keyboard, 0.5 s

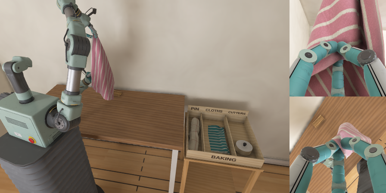R -313 300 1131, 35 82 45, -4 49 -87, 0, tips 0 -4 148, 10 8 148, -5 5 148. L -334 558 1176, 71 -64 -29, -62 -38 -68, 1, tips 0 5 149, 6 -4 149, -11 -6 149. Base. Camera 1880, -1 55 83, 100 2 0

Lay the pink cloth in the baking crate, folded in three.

R> z16 L> z16 thumb 0 -16 -11 index -20 11 -16 middle 20 12 -15
